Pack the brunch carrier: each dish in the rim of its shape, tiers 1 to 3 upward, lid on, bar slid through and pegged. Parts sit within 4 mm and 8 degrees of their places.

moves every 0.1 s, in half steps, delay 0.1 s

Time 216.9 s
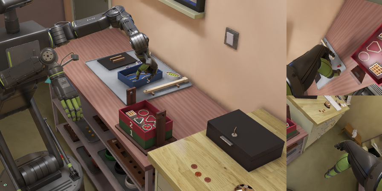C532 R427711553500600501564501423096t515488623i521606624m504606625r487607622l472604602e341687551 L501724642465592516414475456033t515486624i515420625m506456574r490460566l479461560e466667694

L538510594504514498500e497522575
L536514593502514497500e494524572
L533518594502514497500
L532518595504514498500
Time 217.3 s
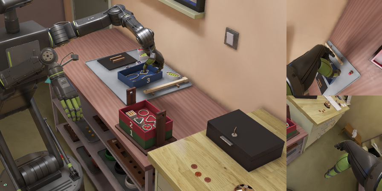C532 R427711553500600501564501423096t515488623i521606624m504606625r487607622l472604602e341687551 L510727663468592522409477465033t515486624i515420625m506456574r490460566l479461560e466672712

L529516596504514498500
L525516598502514497500
L523516598502514497500
L520518599504514498500
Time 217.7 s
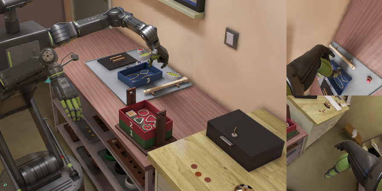C532 R427711553500600501564501423096t515488623i521606624m504606625r487607622l472604602e341687551 L517732685472592527406478475033t515486624i515420625m506456574r490460566l479461560e462681728

L517518599504516498500
L514518599502516497500
L509518600502516497500
L506518601504516495500e456550550
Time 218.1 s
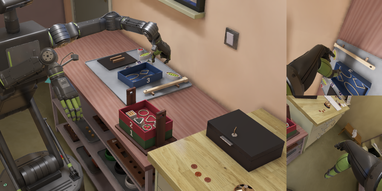C532 R427711553500600501564501423096t515488623i521606624m504606625r487607622l472604602e341687551 L521736707476592532403480486033t515486624i515420625m506456574r490460566l479461560e454693742

L500518602504514495500e451546546
L497518602504514498500e451546541
L493518601502516497500
L489518601502516497500
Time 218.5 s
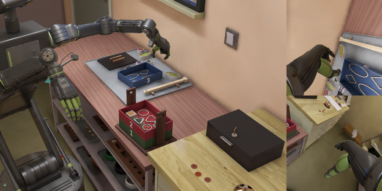C532 R427711553500600501564501423096t515488623i521606624m504606625r487607622l472604602e341687551 L523741729482592536402482497033t515486624i515420625m506456574r490460566l479461560e444705752

L484518600502516497500
L480518599502516497500e447536526
L476518601504514495500e447536521
L474518600504514495500e449530520
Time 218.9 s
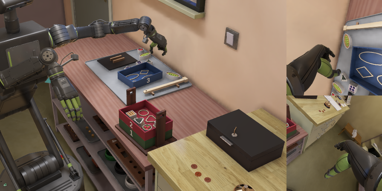C532 R427711553500600501564501423096t515488623i521606624m504606625r487607622l472604602e341687551 L520745752488591539402484509033t515486624i515420625m506456574r490460566l479461560e432713759

L470518599502516497500e450522518
L467518597502516497500e452520515
L464518597502514497500e456516513
L462518596502514497500e462510512
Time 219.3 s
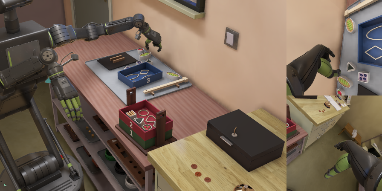C532 R427711553500600501564501423096t515488623i521606624m504606625r487607622l472604602e341687551 L514750774495591541403486520033t515486624i515420625m506456574r490460566l479461560e421719763

L461518595502516497500e467510508
L458518595502516497500e474508506
L456518594502514497500
L457518593502514497500e492504501
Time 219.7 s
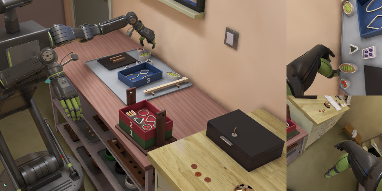C532 R427711554500600501564501423096t515488623i521606624m504606625r487607622l472604602e341687551 L506754796502591542406488531033t515486624i515420625m506456574r490460566l479461560e413721765

L460520585502514497500e502504497
L465522571502512497500e508498499
L475522551501508498500
L482520531503506500500
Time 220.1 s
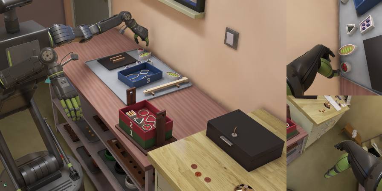C532 R427711554500600501564501423096t515488623i521606624m504606625r487607622l472604602e341687551 L497759815508590542409490540033t515486624i515420625m506456574r490460566l479461560e412721765

L491512516
L496506505
L500502497500500500500
hold
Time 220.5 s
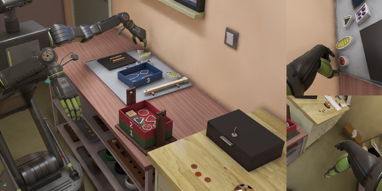C532 R427711554500600501564501423096t515488623i521606624m504606625r487607622l472604602e341687551 L495763820510590543410490542033t515486624i515420625m506456574r490460566l479461560e413721765

hold
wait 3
L501496496
hold
hold
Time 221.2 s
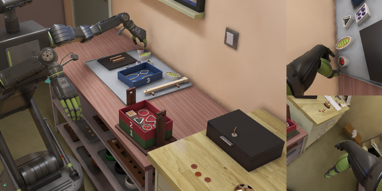C532 R427711554500600501564501423096t515488623i521606624m504606625r487607622l472604602e341687551 L495763819509590543410489542033t515486624i515420625m506456574r490460566l479461560e413721764

hold
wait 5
L498504499
L498514499
L498524496
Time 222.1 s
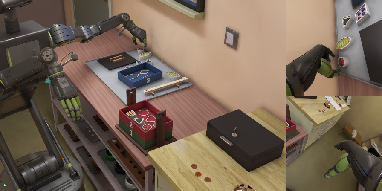C532 R427711554500600501564501423096t515488623i521606624m504606625r487607622l472604602e341687551 L495764819509590543410490542033t515486624i515420625m506456574r490460566l479461560e413721764

L497530498
L498532499
L498528499
L498518499
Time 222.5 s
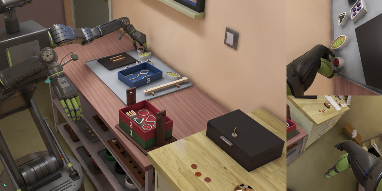C532 R427711554500600501564501423096t515488623i521606624m504606625r487607622l472604602e341687551 L495772819509590543410489542033t515486624i515420625m506456574r490460566l479461560e414724763

L498510499
hold
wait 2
Lt501495500i500505500
hold
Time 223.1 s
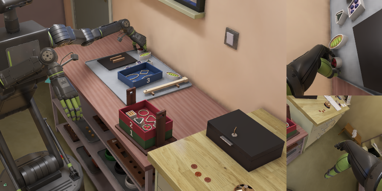C532 R427711554500600501564501423096t515488623i521606624m504606625r487607622l472604602e341687551 L495774819509590543410489542033t515486624i515420625m506456574r490460566l479461560e414725762

Lt500495500
Lt500496500i500505500
Lt500496500
Li500504500
hold
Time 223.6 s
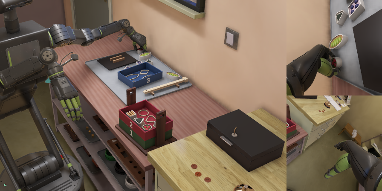C532 R427711554500600501564501423096t515488623i521606624m504606625r487607622l472604602e341687551 L495774819509590543410489542025t515481624i515426625m506456574r490460566l479461560e414725762

Lt501492499i501508499m500500498r500499498l500500498
Lt501486497i502513497m500500497r500500497
Lm500500497l501500497
Lt500485497i501515497m500500497r500500497
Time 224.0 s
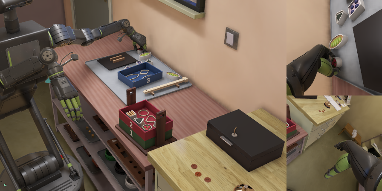C532 R427711554500600501564501423096t515488623i521606624m504606625r487607622l472604602e341687551 L495774819509590543410489542022t515479624i516427625m506456572r490460564l479461558e414725762

Lm500500497r500500497l501499497
Lm500500497r500500497
Lt501486497m500500497r500500497l500500498
Lm500500497r500500497l500500498
L500490497
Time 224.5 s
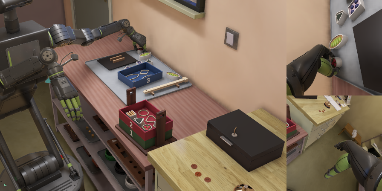C532 R427711554500600501564501423096t515488623i521606624m504606625r487607622l472604602e341687551 L495774819509590543410489542022t515479624i515428625m506456568r490460560l479460554e414725762

L500480497m500500497r500499498l500499498
L500464493
L503450482
L511446464m500499498r499499499l500499499
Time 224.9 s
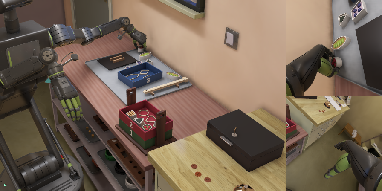C532 R427711554500600501564501423096t515488623i521606624m504606625r487607622l472604602e341687551 L496769818509590543410490542022t515479624i515427625m506456564r490459558l479460552e414724763

L521450444
L528460424500498500500
L533472410r500499499l500499499
L535478404498498499500
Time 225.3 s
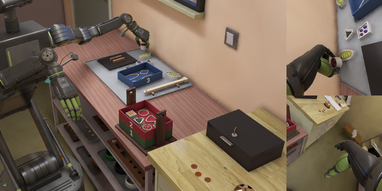C532 R427711554500600501564501423096t515488623i521606624m504606625r487607622l472604602e341687551 L501759805509590543410490541023t515479624i515427625m506455563r490459557l478459552e410724764

L536478403498498499500
L535478401e519508491
L532480402500498500500e524506490
L530480401499496502500e529500491
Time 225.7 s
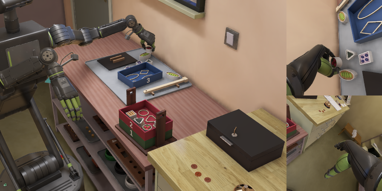C532 R427711554500600501564501423096t515488623i521606624m504606625r487607622l472604602e341687551 L509756783509590543409490540023t515479624i515427625m506455563r490458556l478458551e412726763

L530478401e531494491
L526478400498498499500e534492490
L523478400498498499500e534490490
L520478401e541488488
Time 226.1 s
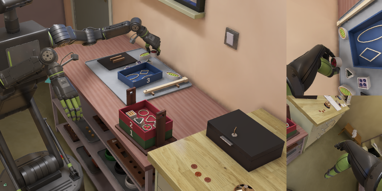C532 R427711553500600501564501423096t515488623i521606624m504606625r487607622l472604602e341687551 L516752761508590543408490538023t515479624i515427625m506455563r490458556l478458551e418725761

L519478400500498500500e545484486
L517478399500496500500e548476485
L513478398e549472484
L508476397498498499500e549472481
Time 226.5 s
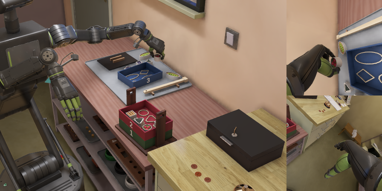C532 R427711553500600501564501423096t515488623i521606624m504606625r487607622l472604602e341687551 L521748739507590543407490536023t515479624i515427625m506455563r490458556l478458551e428721758

L504476399498498499500e550466479
L501478400e552460476
L498478397497498500500e553456472
L494476399498496499500e555438468
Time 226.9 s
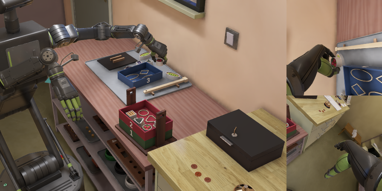C532 R427711553500600501564501423096t515488623i521606624m504606625r487607622l472604602e341687551 L522743716507590543407490535023t515479624i515427625m506455563r490458556l478458551e439713754

L491476400e555422466
L485478398499498502500e552424459
L483478398
L480478399498498499500
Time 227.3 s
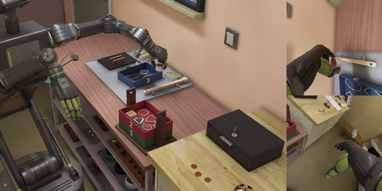C532 R427711553500600501564501423096t515488623i521606624m504606625r487607622l472604602e341687551 L520739694506590543406490533023t515479624i515427625m506455563r490458556l478458551e451698746

L479478400498496499500
L476478401
L473476401500498500500
L469478403500498500500
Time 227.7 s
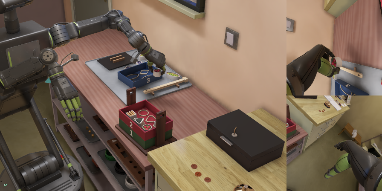C532 R427711553500600501564501423096t515488623i521606624m504606625r487607622l472604602e341687551 L516735671505590543405491531023t515479624i515427625m506455563r490458556l478458551e460686732

L469478403499498502500
L468476405499496502500
L465476402
L463480404498498499500
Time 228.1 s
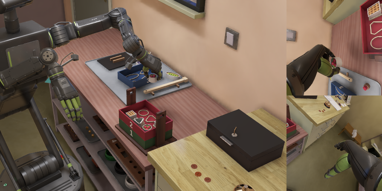C532 R427711553500600501564501423096t515488623i521606624m504606625r487607622l472604602e341687551 L510731650504590543405490529023t515479624i515427625m506455563r490458556l478458551e466676713

L463480404
L463488411500498500500
L467502419500498500500e495486415
L474526437
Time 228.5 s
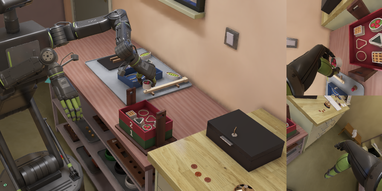C532 R427711553500600501564501423096t515488623i521606624m504606625r487607622l472604602e341687551 L503728629503590543404491527023t515479624i515427625m506455563r490458556l478458551e468672694

L481552459
L489570477498498499500
L494582491
L496578499
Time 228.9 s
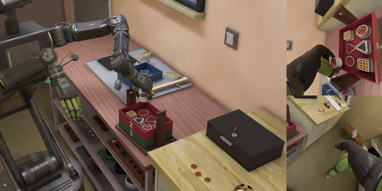C532 R427711553500600501564501423096t515488623i521606624m504606625r487607622l472604602e342687551 L500741621503591542404491526023t515479624i515427625m506455563r490458556l478458551e468675682

L498560503e502522487
L497538500
L497518500
L497506500
